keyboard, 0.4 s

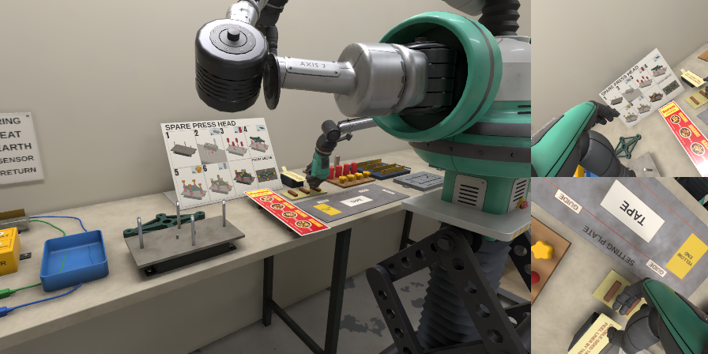R 180 356 1143, -44 53 73, 28 85 -45, 26, tips 15 26 124, 24 67 126, 7 67 125, -10 40 66, -21 39 59. L -12 -18 797, 0 100 0, 56 0 -83, 96, tips 15 12 123, 21 -106 124, 4 -106 125, -13 -107 122, -28 -104 102. Base. Camera 424, 1 31 95, 100 -3 0

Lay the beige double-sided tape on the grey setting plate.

R> a21 f17 w18 x1
